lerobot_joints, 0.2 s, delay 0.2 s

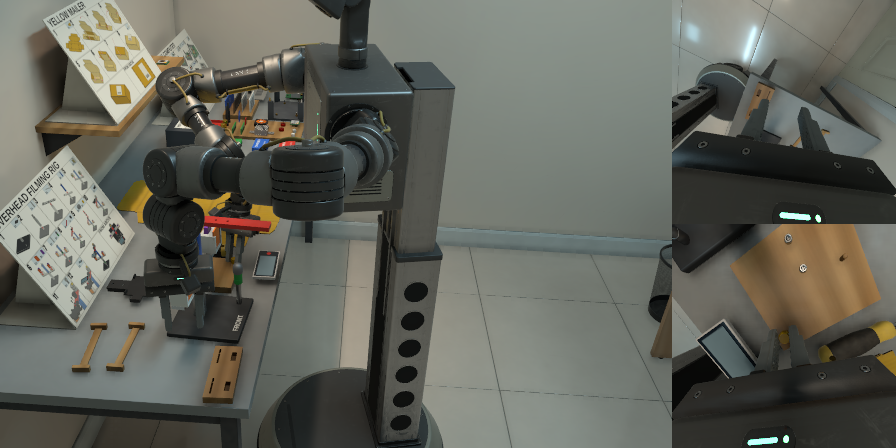R joints 82 10 -126 128 -53 -40 -41, 324 -75 34, 13 22 -97, 86 -52 0, 15. L joints 131 64 -134 117 -77 13 -130, 419 461 257, 0 0 -100, 100 4 0, 42. Torso joints 771. Base. Camera 338 1418 1002, -16 -85 -50, -99 16 4
{"right_j1.pos": 81.9, "right_j2.pos": 10.3, "right_j3.pos": -125.6, "right_j4.pos": 128.4, "right_j5.pos": -52.9, "right_j6.pos": -40.5, "right_j7.pos": -41.4, "right_grip.pos": 14, "left_j1.pos": 131.5, "left_j2.pos": 63.9, "left_j3.pos": -133.7, "left_j4.pos": 117.1, "left_j5.pos": -77.4, "left_j6.pos": 12.8, "left_j7.pos": -129.8, "left_grip.pos": 38, "t1.pos": 770.9, "forward.pos": 0.0, "left.pos": 0.0, "turn_left.pos": 0.0}

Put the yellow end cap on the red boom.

{"right_j1.pos": 83.7, "right_j2.pos": 9.7, "right_j3.pos": -126.0, "right_j4.pos": 129.8, "right_j5.pos": -53.0, "right_j6.pos": -39.9, "right_j7.pos": -39.4, "right_grip.pos": 0, "left_j1.pos": 131.3, "left_j2.pos": 64.0, "left_j3.pos": -133.8, "left_j4.pos": 117.1, "left_j5.pos": -77.2, "left_j6.pos": 12.6, "left_j7.pos": -129.8, "left_grip.pos": 38, "t1.pos": 772.6, "forward.pos": 0.0, "left.pos": 0.0, "turn_left.pos": 0.0}
